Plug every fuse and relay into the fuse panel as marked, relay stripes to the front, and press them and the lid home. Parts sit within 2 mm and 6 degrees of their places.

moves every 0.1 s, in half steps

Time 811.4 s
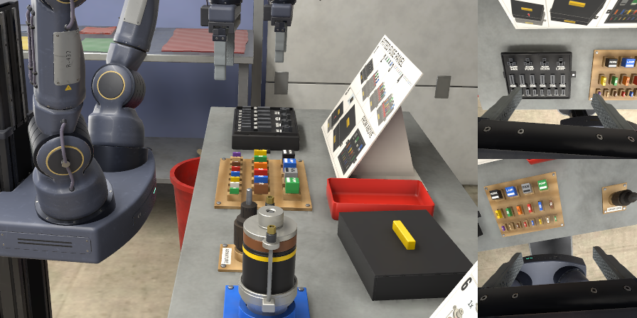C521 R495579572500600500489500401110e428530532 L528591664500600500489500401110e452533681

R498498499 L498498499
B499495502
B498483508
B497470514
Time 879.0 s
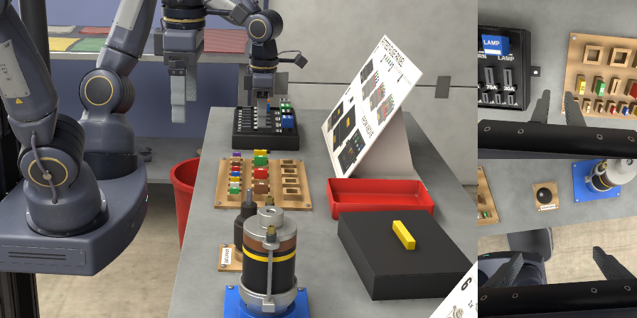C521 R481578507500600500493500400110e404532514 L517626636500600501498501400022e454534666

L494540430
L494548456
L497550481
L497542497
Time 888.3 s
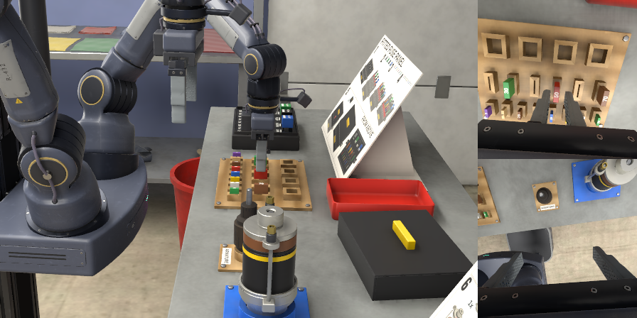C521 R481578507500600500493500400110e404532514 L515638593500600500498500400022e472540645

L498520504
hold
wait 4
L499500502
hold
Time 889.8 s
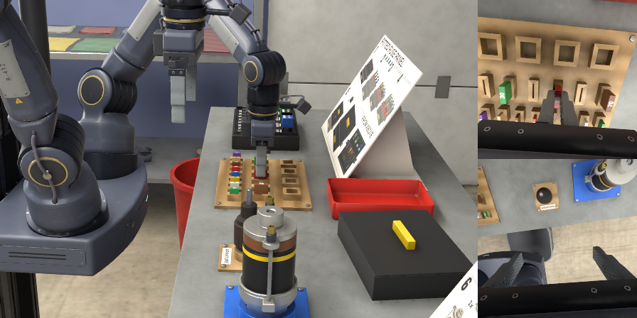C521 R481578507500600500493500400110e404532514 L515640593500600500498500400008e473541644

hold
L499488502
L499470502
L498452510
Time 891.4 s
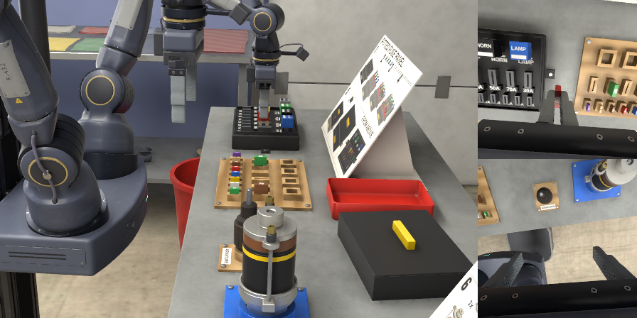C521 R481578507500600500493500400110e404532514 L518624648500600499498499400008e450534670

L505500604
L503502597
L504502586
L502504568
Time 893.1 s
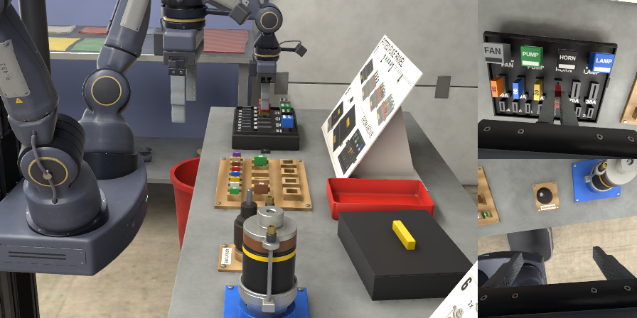C521 R481578507500600500493500400110e404532514 L520628676500600500498500400008e450535674

L498506499
L498508499
L498510499
L497518501
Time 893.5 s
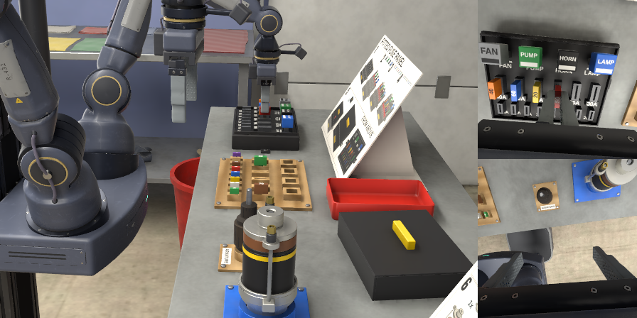C521 R481578507500600500493500400110e404532514 L520630676500600500498500400008e450536674

L496524498
L498524499
L498522499
L498518499
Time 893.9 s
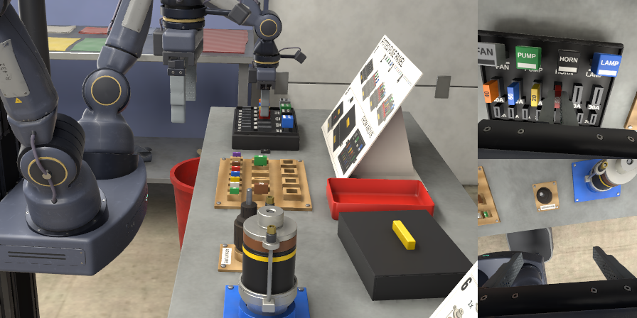C521 R481578507500600500493500400110e404532514 L520632676500600500498500400008e452536675

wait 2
L498506499
L498498499
L496496498
hold
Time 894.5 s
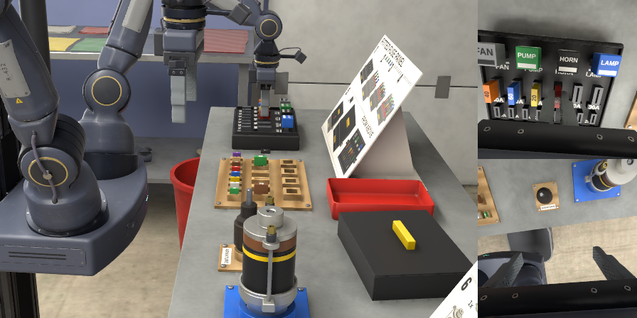C521 R481578507500600500493500400110e404532514 L520632676500600500498500400008e451536675

hold
L498496499500500500514
hold
hold
hold
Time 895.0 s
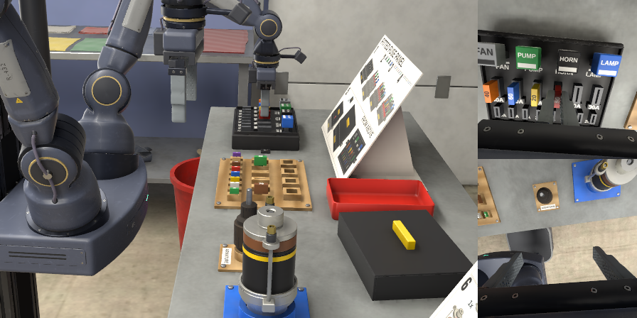C521 R481578507500600500493500400110e404532514 L520632676500600500498500400016e451536675

hold
hold
L498496499
L498478499
L497462492
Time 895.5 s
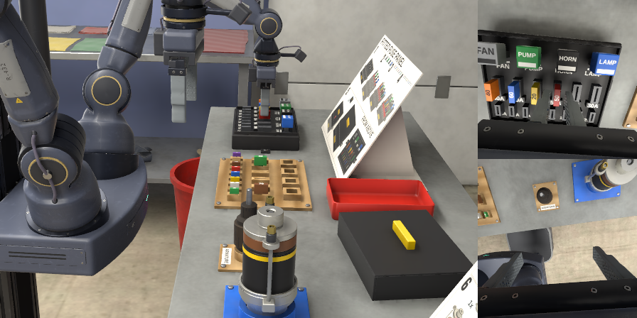C521 R481578507500600500493500400110e404532514 L520630676500600500498500400022e451536674

L495464459
L495476424
L493488397
L493494391
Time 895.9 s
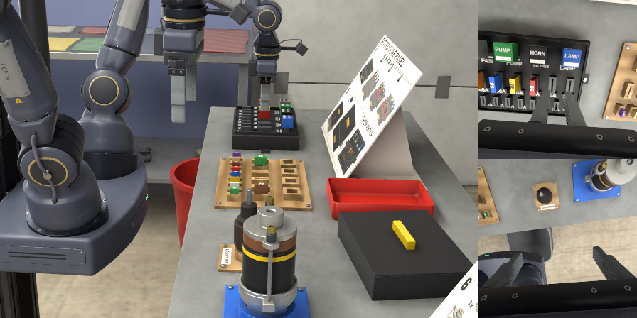C521 R481578507500600500493500400110e404532514 L519625662500600500498500400022e449534672

L492498384
L492498384
L492498388
L492500384
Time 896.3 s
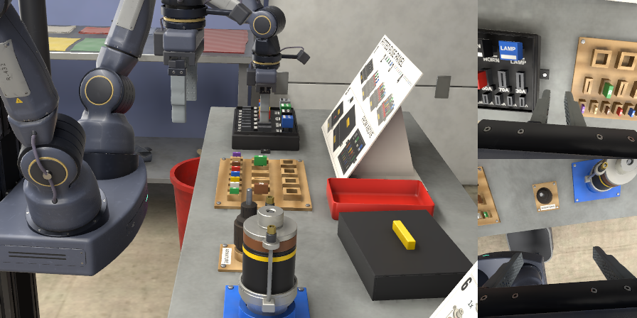C521 R481578507500600500493500400110e404532514 L518625638500600501498501400022e453534667

L492500384
L491498386e536508465
L491498386
L492498388
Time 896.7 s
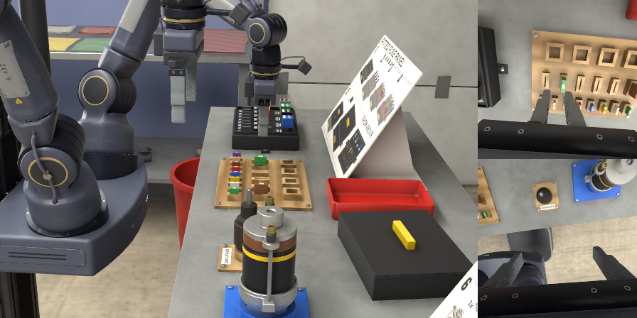C521 R481578507500600500493500400110e404532514 L517625613500600501498501400022e461535658

L493498385
L493500387
L491506386
L491514395
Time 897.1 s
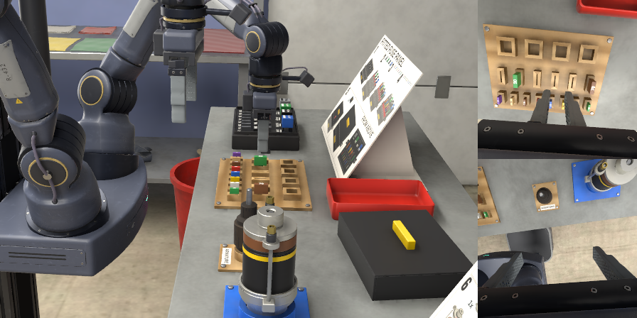C521 R481578507500600500493500400110e404532514 L516625589500600501498501400022e469538644

L494530411
L494544430
L496550462
L497552486
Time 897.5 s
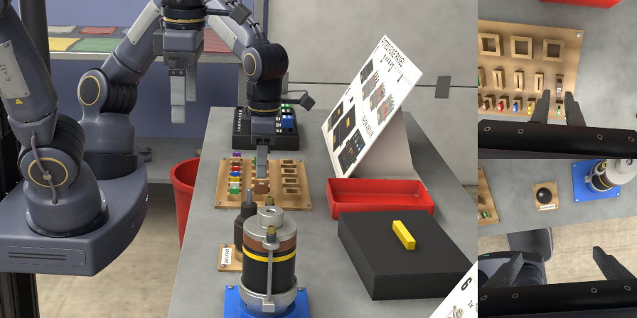C521 R481579507500600500493500400110e404532514 L515634573500600501498501400022e475543632

L498540499
L499526502
L499512502
hold
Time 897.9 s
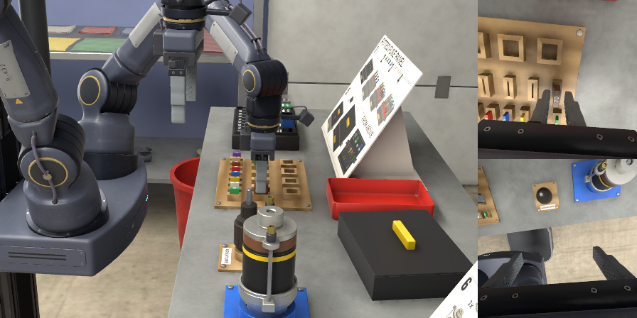C521 R481578507500600500493500400110e404532514 L515640573500600500498500400022e477545631

hold
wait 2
L498498504
hold
hold
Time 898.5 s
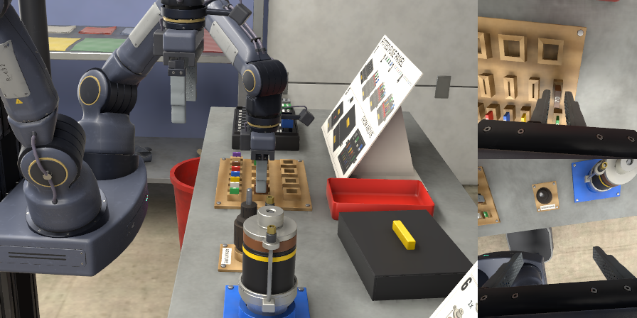C521 R481578507500600500493500400110e404532514 L515640573500600500498500400022e476545631

hold
L499500502500500500478
hold
hold
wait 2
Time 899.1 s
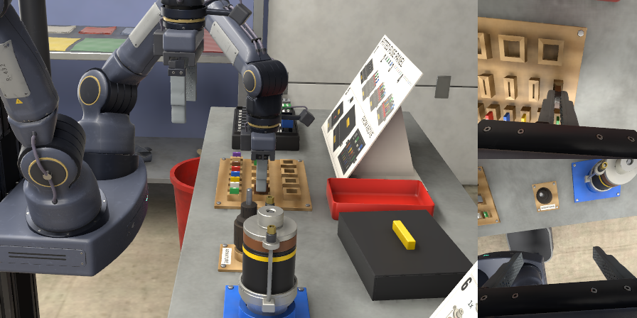C521 R481578507500600500493500400110e404532514 L515640573500600500498500400008e477545631

hold
L497488501
L497470503
L498450510
L500436522
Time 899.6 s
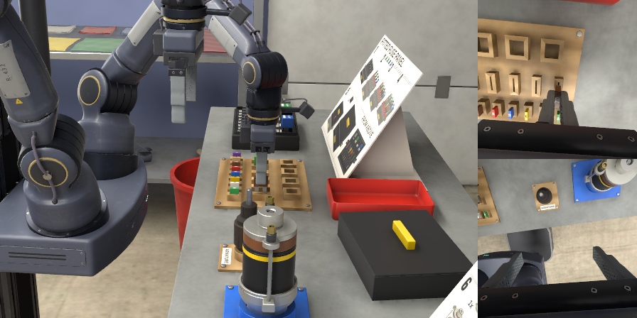C521 R481578507500600500493500400110e404532514 L515636573500600500498500400008e475543632

L502434546
L503448577
L503470598
L504484606
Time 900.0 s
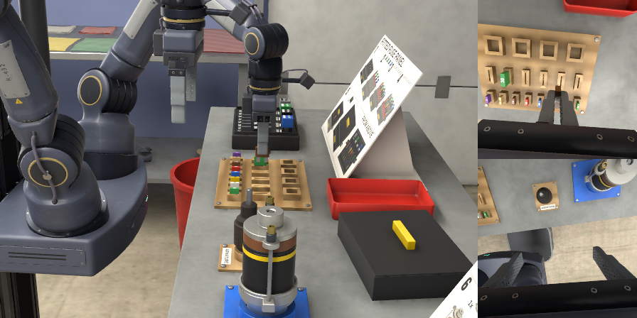C521 R481578507500600500493500400110e404532514 L516624588500600500498500400008e468538644

L503494607
L504498606
L504498606
L505498608
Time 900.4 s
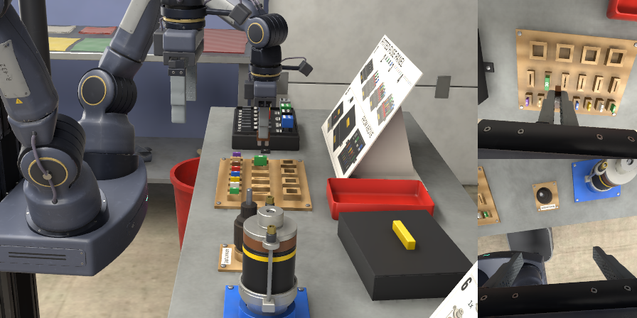C521 R481578507500600500493500400110e404532514 L517623608500600500498500400008e461535657

L504498610
L504500606
L503500607
L503500607
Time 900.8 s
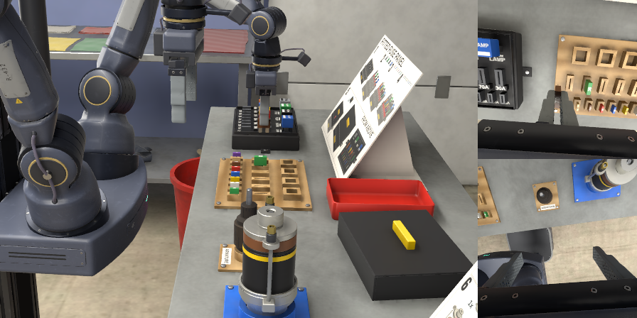C521 R481578507500600500493500400110e404532514 L518624634500600500498500400008e454534666

L505498604
L506498602
L503500597
L502502585
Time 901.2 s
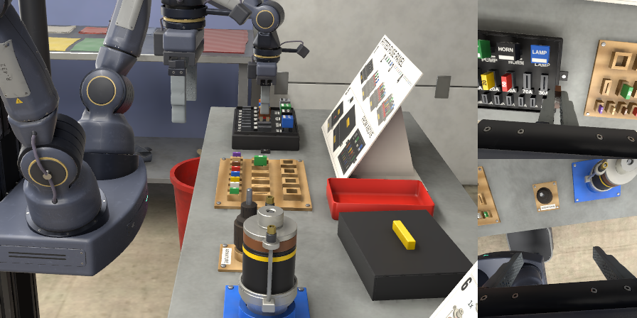C521 R481578507500600500493500400110e404532514 L519624655500600500498500400008e449534671

L501506570
L500510556
L500514537
L499516517
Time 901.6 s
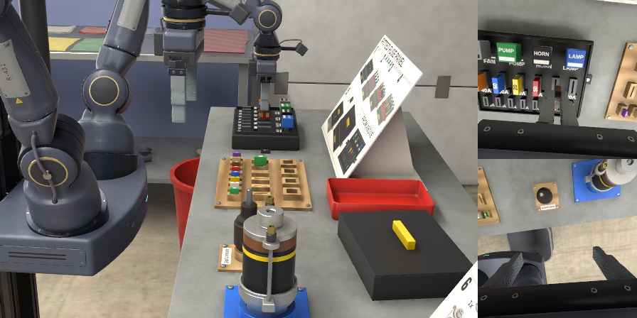C521 R481578507500600500493500400110e404532514 L520626667500600500498500400008e449534673

L498514506
L497506501
hold
hold
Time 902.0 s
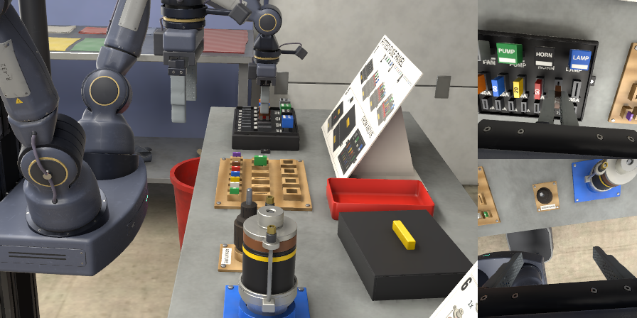C521 R481578507500600500493500400110e404532514 L520628668500600500498500400008e450535673

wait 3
L498498499
hold
hold
L498502499
L499506497
L498510499
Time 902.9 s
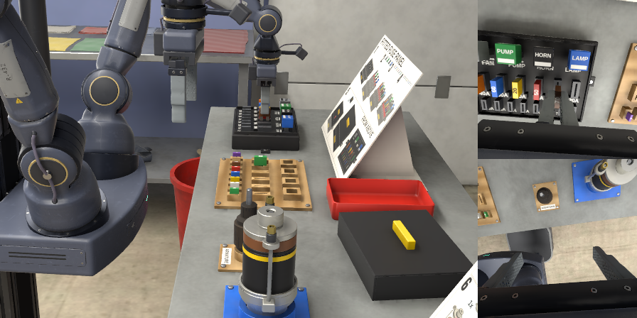C521 R481578507500600500493500400110e404532514 L520628668500600500498500400008e450535673

L498510499
L497516501
L498522499
L496524498
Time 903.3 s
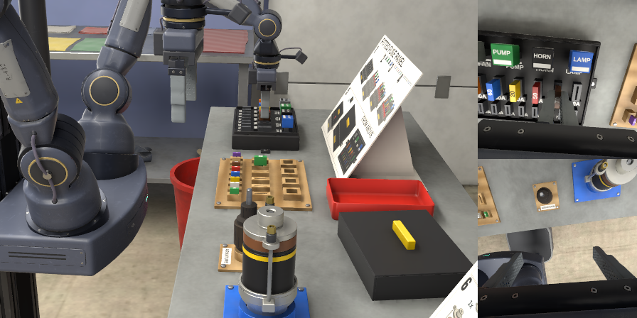C521 R481578507500600500493500400110e404532514 L520631668500600500498500400008e451535673

L496522498
hold
hold
L496504498
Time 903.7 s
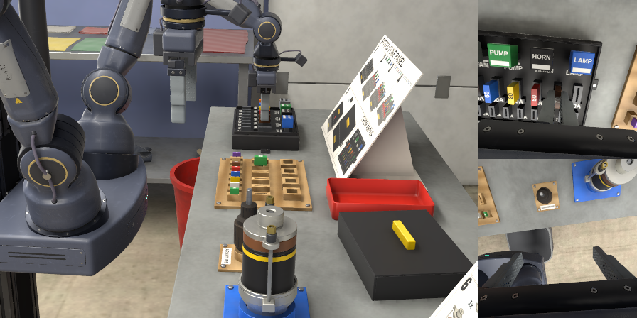C521 R481578507500600500493500400110e404532514 L520632668500600501498501400008e452536673

L496498498
L496496498
hold
hold
L496496498498500499514
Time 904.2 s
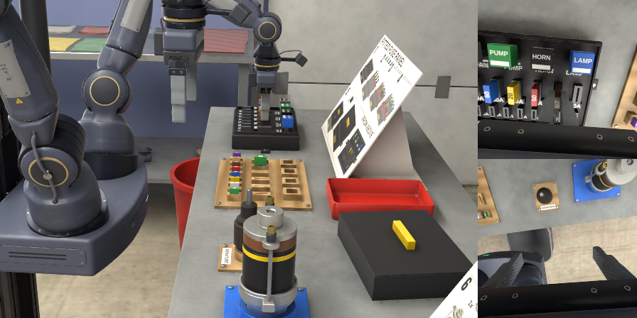C521 R481578507500600500493500400110e404532514 L520632668500600500498500400008e452536673

hold
hold
hold
hold
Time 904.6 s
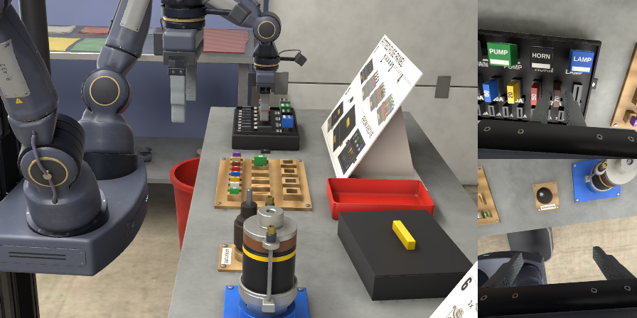C521 R481578507500600500493500400110e404532514 L520632668500600500498500400022e451535673

hold
L500488500
L498468499
L497460477
L494468441
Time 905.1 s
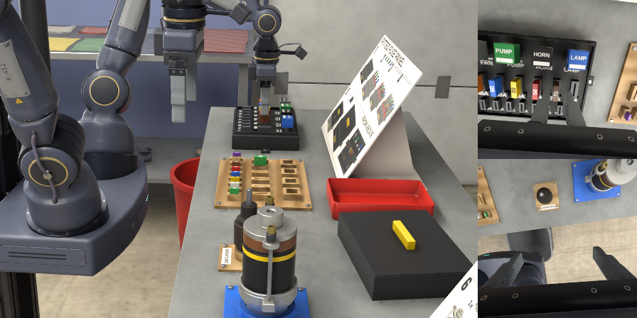C521 R481578507500600500493500400110e404532514 L520628667500600500498500400022e449534672

L492482408
L489492391
L487498384
L487498384e526504478
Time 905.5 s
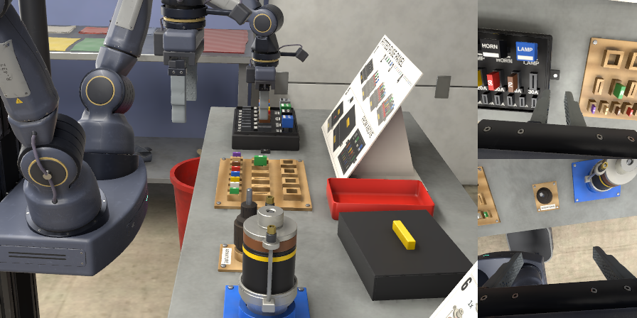C521 R481578507500600500493500400110e404532514 L518625648500600500498500400022e451534668

L488502387
L490510388
L490522398
L491538416
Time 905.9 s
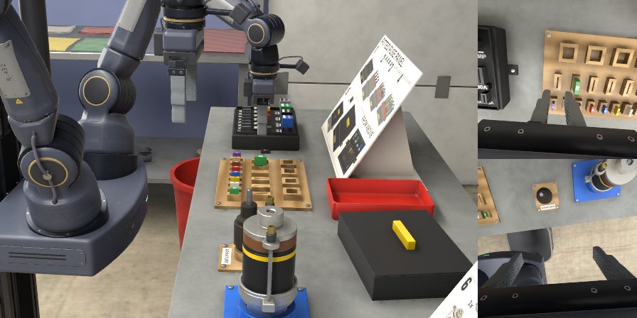C521 R481578507500600500493500400110e404532514 L516627621500600500498500400022e458535662

L492548445
L495552474
L497546492
L499534502500500500500
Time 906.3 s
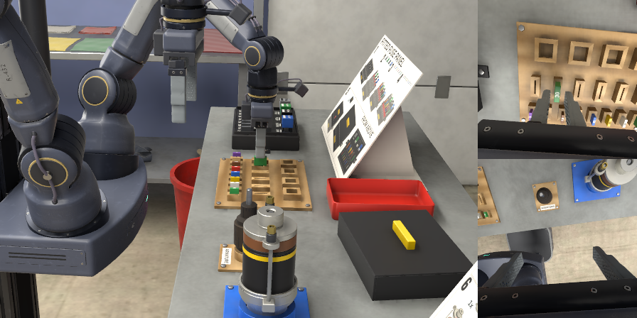C521 R481578507500600500493500400110e404532514 L516637613500600500498500400022e465537657

L499520502
hold
L497500501
hold
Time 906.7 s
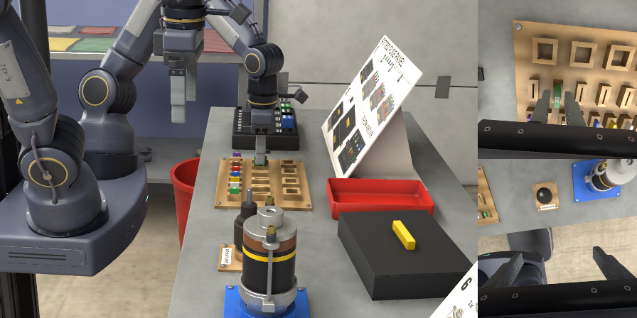C521 R481578507500600500493500400110e404532514 L516640613500600500498500400022e467538656

hold
L500498500500500500478
hold
hold
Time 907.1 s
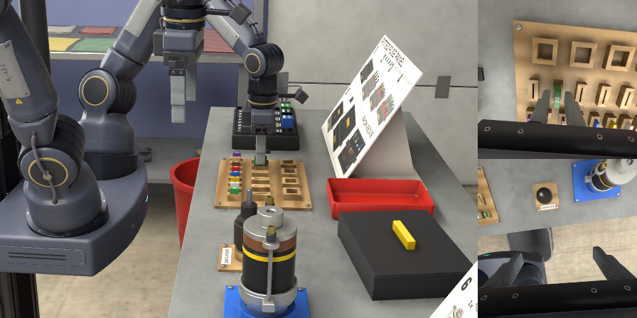C521 R481578507500600500493500400110e404532514 L516640613500600500498500400022e467538656

hold
hold
L497500501
hold
hold
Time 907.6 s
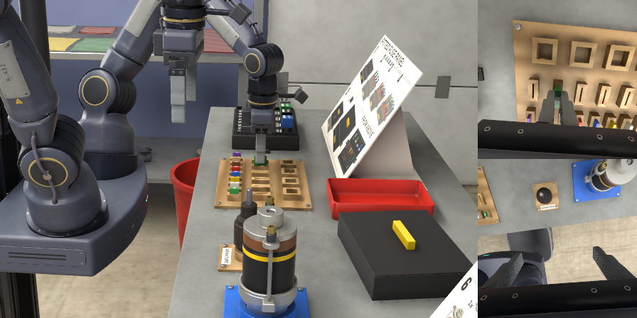C521 R481578507500600500493500400110e404532514 L516640613500600500498500400008e467538656

L497490501
L497472501
L500452506
L501438520
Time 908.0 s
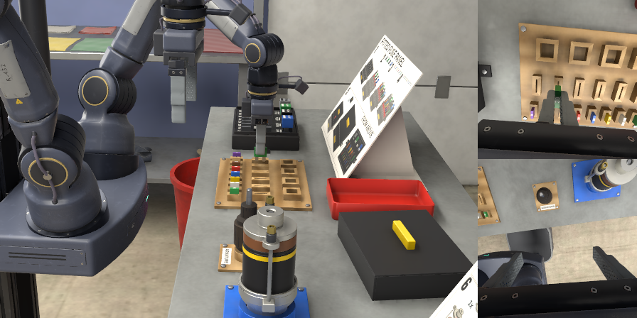C521 R481578507500600500493500400110e404532514 L516633614500600500498500400008e464537657

L501438544
L505450571
L508468592
L508482601
